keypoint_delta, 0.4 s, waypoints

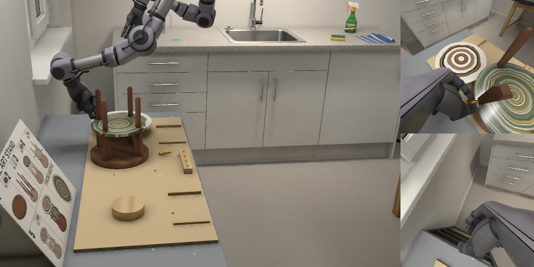R -351 485 2330, -36 65 -67, -20 65 74, 27, tips 16 26 124, 22 68 126, 5 67 125, -11 40 66, -27 38 59. L -388 674 1718, 33 80 -50, -23 -44 -87, 3, tips 15 -33 125, 21 -59 126, 5 -44 65, -12 -42 58, -28 -39 53. Base. Camera 1629, 1 39 92, 100 -3 0

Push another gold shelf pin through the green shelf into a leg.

R500500500501497497499503503t500499500i500500500m500500500r500500500l500500500 L500500500499498495502503505t500505500i501495500m500500501r500501502l500500502 B500500500
